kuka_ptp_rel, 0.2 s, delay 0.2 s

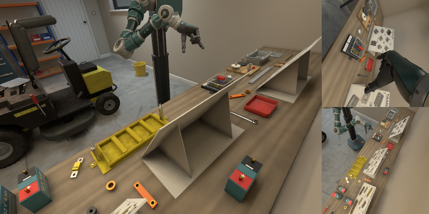R joints 36 36 -34 124 56 -74 -45, 502 -36 269, 57 0 -82, 0 100 0, 72, tips 15 -12 123, 15 106 124, 6 43 74, -10 40 66, -21 39 60. Torso joints 810. Base. Camera 1198 -494 488, -77 27 -58, 38 92 -8

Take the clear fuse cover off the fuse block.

GRIP(71.6)
SET_base({forward 0.0, left -1.3, turn_left 5.74})
